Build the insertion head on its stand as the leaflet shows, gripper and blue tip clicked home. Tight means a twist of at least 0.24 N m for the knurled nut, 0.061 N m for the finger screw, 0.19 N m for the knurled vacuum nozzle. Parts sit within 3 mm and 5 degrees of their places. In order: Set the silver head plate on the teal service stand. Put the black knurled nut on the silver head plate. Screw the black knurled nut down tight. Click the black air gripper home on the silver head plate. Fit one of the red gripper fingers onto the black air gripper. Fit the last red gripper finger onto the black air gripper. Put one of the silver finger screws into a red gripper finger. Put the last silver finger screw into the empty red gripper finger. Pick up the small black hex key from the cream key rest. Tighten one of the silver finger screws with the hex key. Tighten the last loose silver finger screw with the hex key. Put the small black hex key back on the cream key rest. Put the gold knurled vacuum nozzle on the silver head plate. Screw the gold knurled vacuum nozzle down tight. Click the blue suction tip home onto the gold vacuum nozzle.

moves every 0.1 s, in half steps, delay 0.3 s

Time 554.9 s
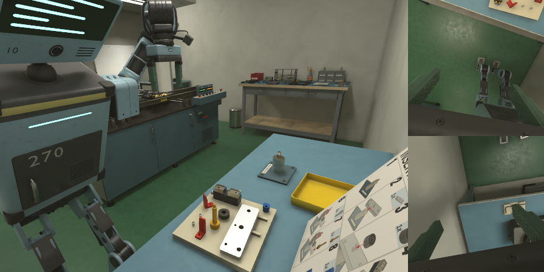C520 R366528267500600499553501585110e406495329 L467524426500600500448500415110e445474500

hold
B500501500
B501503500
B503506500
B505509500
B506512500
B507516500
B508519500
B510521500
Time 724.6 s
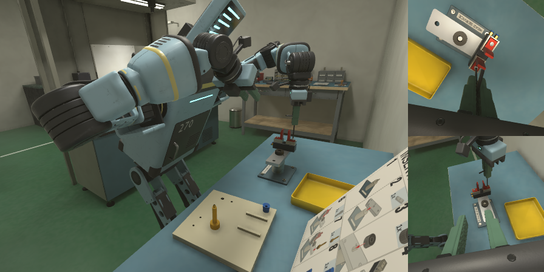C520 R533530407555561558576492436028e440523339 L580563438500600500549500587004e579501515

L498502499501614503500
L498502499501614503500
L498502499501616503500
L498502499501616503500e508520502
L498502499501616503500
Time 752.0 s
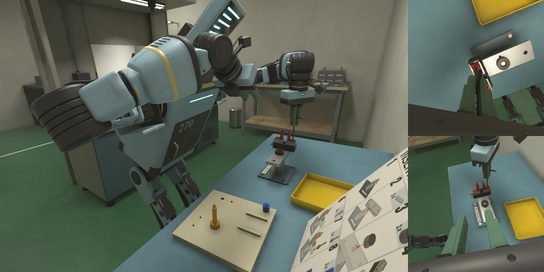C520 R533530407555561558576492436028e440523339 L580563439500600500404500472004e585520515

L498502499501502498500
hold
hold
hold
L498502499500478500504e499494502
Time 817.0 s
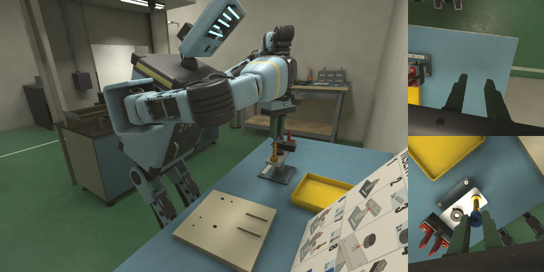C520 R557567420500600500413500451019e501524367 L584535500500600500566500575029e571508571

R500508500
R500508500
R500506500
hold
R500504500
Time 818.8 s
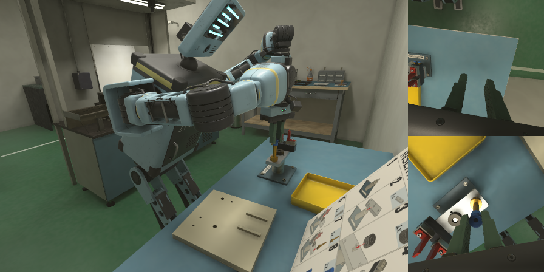C520 R557571420500600500413500451019e501527367 L583535500500600500566500575029e571508571

hold
hold
R500498500500500500517
hold
hold
hold
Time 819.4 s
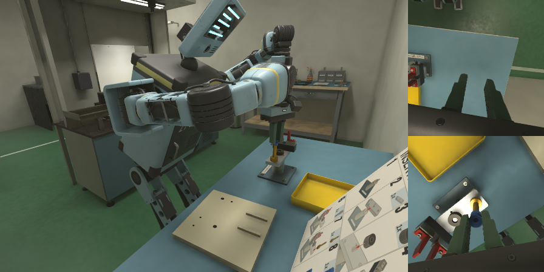C520 R557571420500600500413500451028e501527367 L584534500500600500566500575029e571508571

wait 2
R502476501
R501452505500500500510
R504434521
R505428538500500500525e514446532
R507430554e516446543
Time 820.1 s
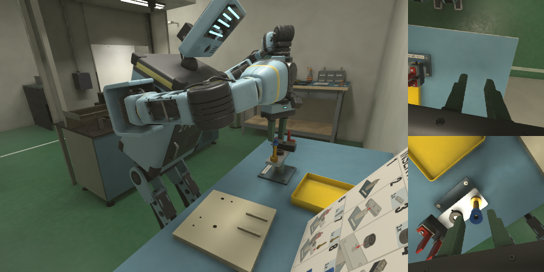C520 R557566420500600500413500451036e501524368 L584535500500600500566500575029e571508571

R509440559500500500534e518446551
R509450555e515452549
R506464541e514472539
R503478523
hold
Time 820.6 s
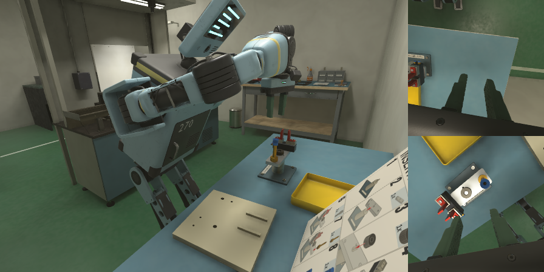C520 R559549433500600500413500451059e506510379 L584535500500600500566500575029e571508571

hold
hold
hold
hold
hold
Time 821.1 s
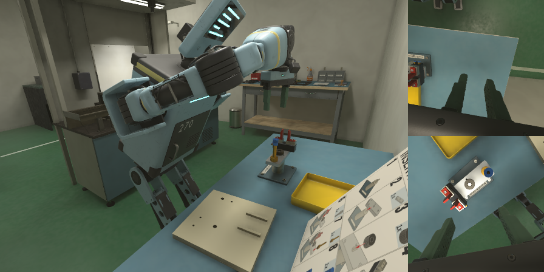C520 R560546436500600500413500451070e507508382 L584535500500600500566500575029e571508571

hold
hold
hold
hold
hold
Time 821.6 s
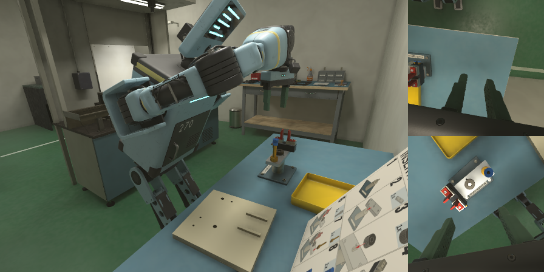C520 R560546436500600500413500451070e507508382 L584535500500600500566500575029e571508571

hold
hold
hold
hold
hold
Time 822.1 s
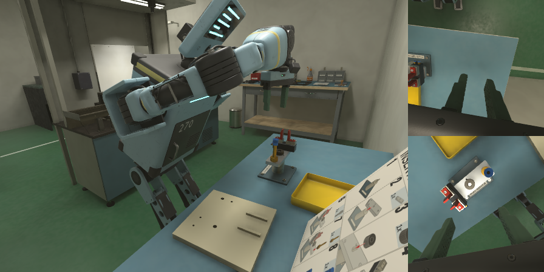C520 R560546436500600500413500451070e507508382 L584535500500600500566500575029e571508571

done
